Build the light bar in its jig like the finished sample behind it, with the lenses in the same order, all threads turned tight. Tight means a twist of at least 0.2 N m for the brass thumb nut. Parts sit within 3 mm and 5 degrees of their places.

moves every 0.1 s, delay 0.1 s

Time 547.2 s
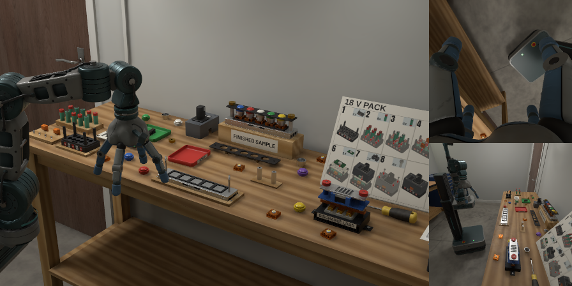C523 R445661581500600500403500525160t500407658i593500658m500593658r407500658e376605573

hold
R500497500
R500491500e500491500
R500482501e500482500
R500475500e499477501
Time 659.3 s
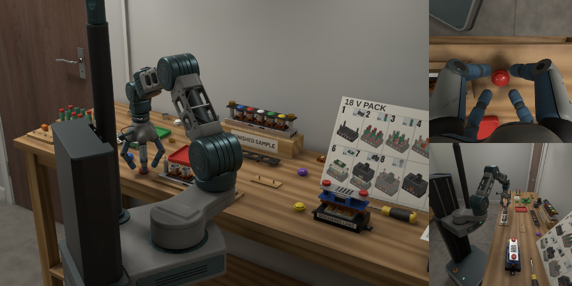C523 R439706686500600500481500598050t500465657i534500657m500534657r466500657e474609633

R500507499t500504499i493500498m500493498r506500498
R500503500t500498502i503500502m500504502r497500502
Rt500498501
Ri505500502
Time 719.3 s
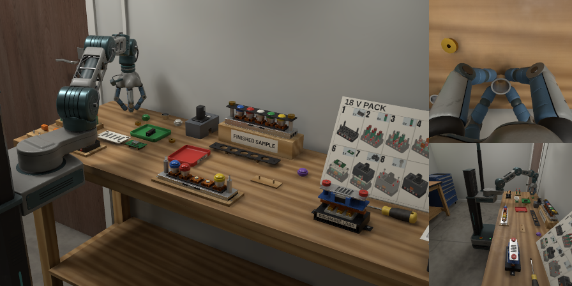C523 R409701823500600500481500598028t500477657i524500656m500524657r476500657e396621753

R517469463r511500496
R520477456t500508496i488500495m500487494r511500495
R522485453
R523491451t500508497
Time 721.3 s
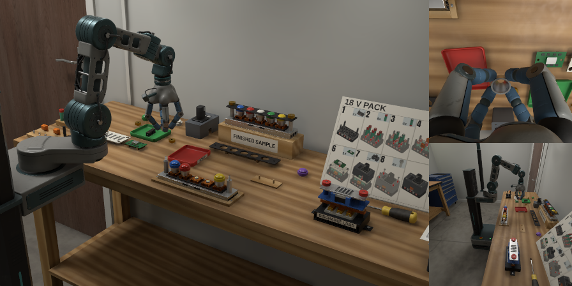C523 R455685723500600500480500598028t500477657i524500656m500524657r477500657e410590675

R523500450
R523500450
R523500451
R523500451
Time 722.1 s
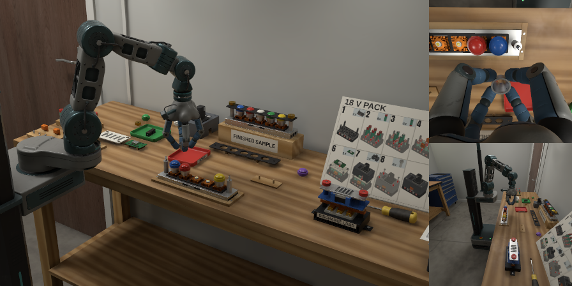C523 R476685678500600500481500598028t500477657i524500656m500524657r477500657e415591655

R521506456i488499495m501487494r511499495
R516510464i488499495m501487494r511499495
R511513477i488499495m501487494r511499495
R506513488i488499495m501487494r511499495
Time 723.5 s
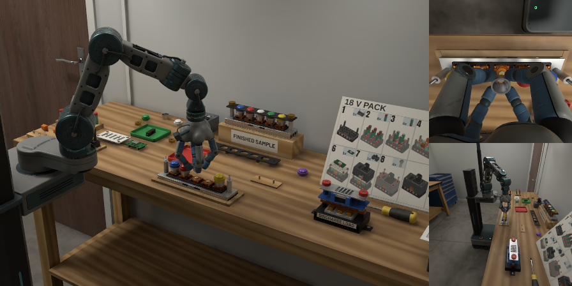C523 R485693658500600500481500598028t500477657i524500656m500524657r477500657e422594650

R500504500i488499495m502487494r511499495
R500505500i488499495m502487494r511499495
R500506500i488499495m502487494r511499495
R500506500i488499495m502487494r511499495
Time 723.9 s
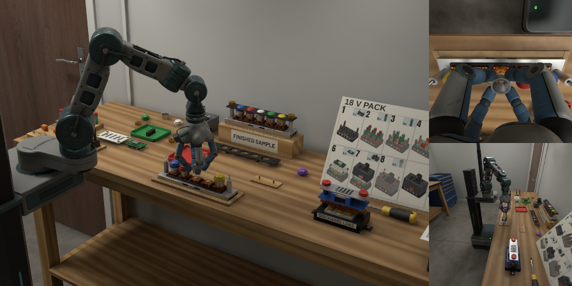C523 R485694658500600500481500598028t500477657i524500656m500524657r477500657e422594650

R500506500i488499495m502487494r511499495
R500506500i488499495m502488494r511499495
R500505500i488499495m502488494r511499495
R500505500i488499495m502488495r511499495
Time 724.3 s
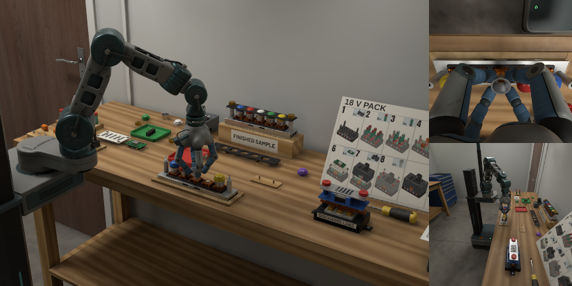C523 R485697658500600500481500598028t500477657i524500656m500524657r477500657e424594650

R500506500i488499495m502488495r511499495
R500506500i488499495m502488495r511499495
Rt500508496i488499495m502487495r511499495
R500501500i488499495m502487495r511499495
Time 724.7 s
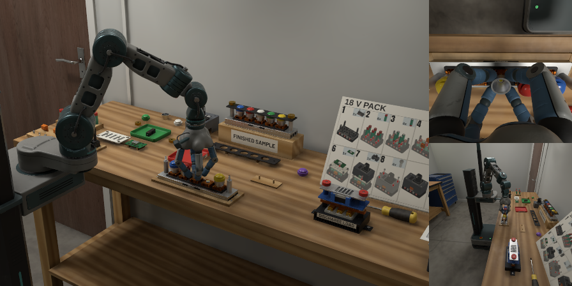C523 R485699658500600500481500598028t500477657i524500656m500524657r477500657e425595650

Ri488499495m502487495r511499495
R500501500t500506498i491499497m501491497r508499497
Rt500502500i498500499m500497499r502500499
Rt500499500i501500500m500501500r499500500
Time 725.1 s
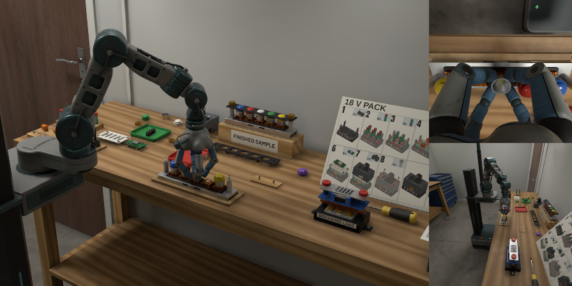C523 R485700658500600500481500598028t500478656i524500657m500525657r477500657e425595650

Rt500497500i503500500m500504500r497500500
Rt500496500i504500500m500504500r496500500
Rt500497500
Rt500497500i502500500m500501500
Rt500497500i501500500m500501500r498500500
Ri501500500
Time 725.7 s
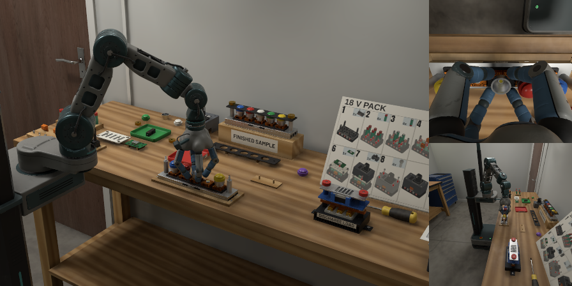C523 R485700658500600500481500598038t500472657i529500657m500529657r472500657e425595650

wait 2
R500498500r499500500
R500492500
R499485501t500493500i507500500m500507500r493500500
R498476503t500490500i510500500m500510500r490500500
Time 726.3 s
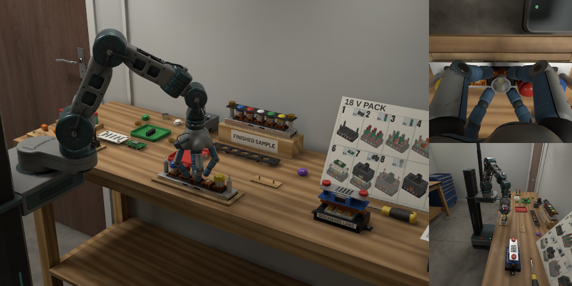C523 R485699658500600500481500598040t500470657i529500657m500529657r470500657e424595650

R496471509
R489477525
R483486541
R481493549
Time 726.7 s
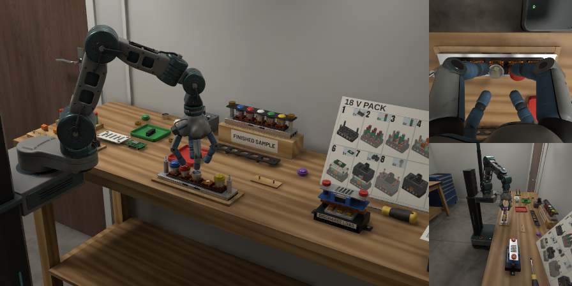C523 R482688666501600500481500598059t500461657i539500657m500539657r461500657e417591654

R481496550
R482498550
R482499551e498500517
R484500552
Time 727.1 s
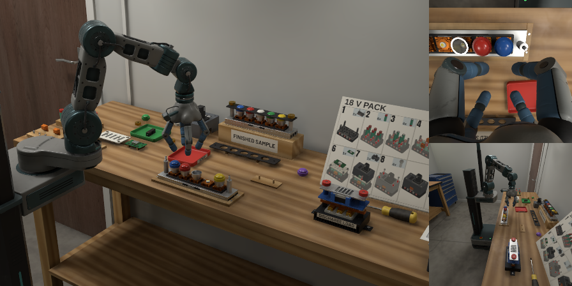C523 R475686684500600500481500598060t500460657i539500657m500539657r461500657e414590660

R485500551
R486500553
R487500553
R488500552
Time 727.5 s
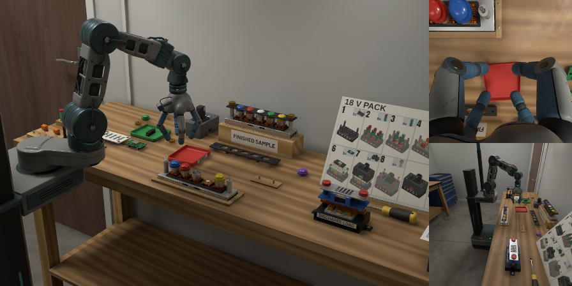C523 R468686707500600500481500598060t500460657i539500657m500539657r461500657e414591669

R489500552
R490500553
R492500553
R493500553
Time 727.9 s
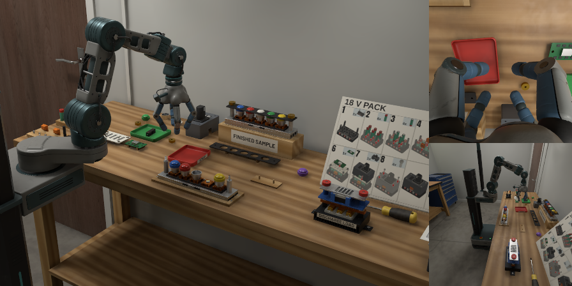C523 R463686732500600499481501598060t500460657i539500657m500539657r461500657e417593686

R494500553
R495500553
R496501554
R497501554
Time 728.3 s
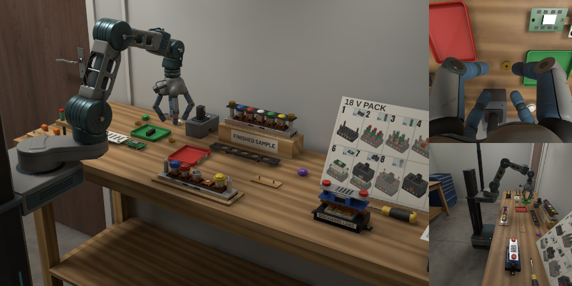C523 R461686752500600499481501598060t500460657i539500657m500539657r461500657e419596699

R498501553
R499502553
R500505553
R501509553
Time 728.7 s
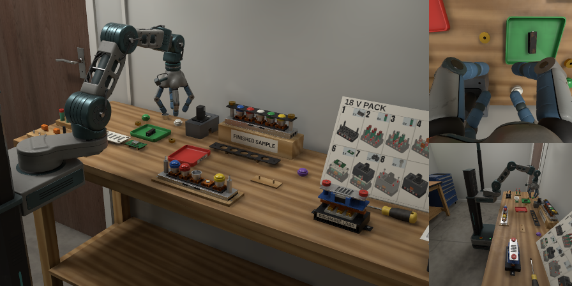C523 R460686775500600499481501598060t500460657i539500657m500539657r461500657e421604717

R502512551
R502517542
R502520531
R502519518
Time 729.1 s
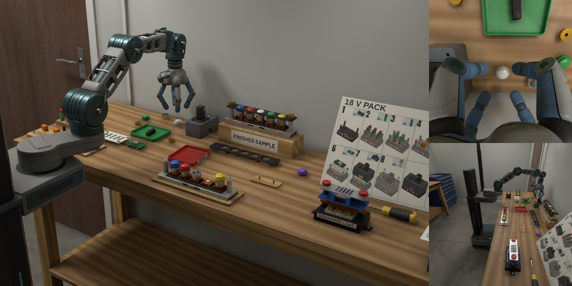C523 R460693797500600499481501598060t500460657i539500657m500539657r461500657e422621738

R502515508
R501508502
R501502500
hold
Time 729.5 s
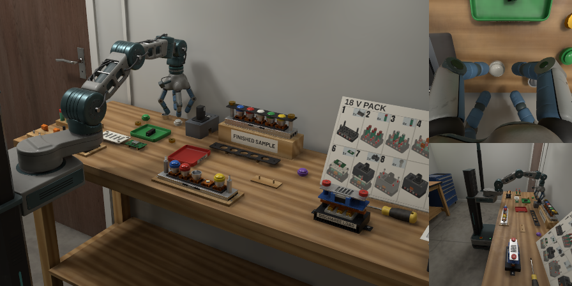C523 R461698801500600500481500598060t500460657i539500657m500539657r461500657e423624740

hold
R501502496
R501506492500501500500t500504500i496500500m500495500r504500500
R501512492
